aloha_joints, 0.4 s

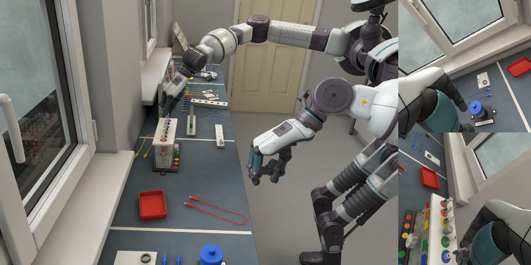R joints 118 24 -105 80 81 -36 -4, 892 55 206, 30 -9 -95, 46 88 6, 0, tips 22 44 153, 24 70 155, 8 55 83. L joints 107 105 -77 120 70 -65 42, 525 626 308, 0 1 -100, -93 -38 0, 15, tips 22 -34 153, 23 -83 155, 9 -54 93. Torso joints 472. Base. Camera 643 1279 777, 8 -88 -48, -99 -11 4
[1.861, 1.831, -1.350, 2.094, 1.226, -1.136, 0.735, 0.12, 0.022, -0.034, 0.153, 0.023, -0.083, 0.155, 0.009, -0.054, 0.093, 2.066, 0.413, -1.826, 1.397, 1.408, -0.636, -0.063, 0.00, 0.022, 0.044, 0.153, 0.024, 0.070, 0.155, 0.008, 0.055, 0.083, 0.472, 0.000, 0.000, 0.000]

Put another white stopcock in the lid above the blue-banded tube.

[1.863, 1.832, -1.348, 2.094, 1.227, -1.138, 0.734, 0.12, 0.021, -0.033, 0.153, 0.023, -0.083, 0.155, 0.009, -0.054, 0.093, 2.052, 0.416, -1.809, 1.374, 1.523, -0.628, -0.258, 0.00, 0.023, 0.048, 0.152, 0.025, 0.066, 0.153, 0.008, 0.055, 0.083, 0.472, 0.000, 0.000, 0.000]
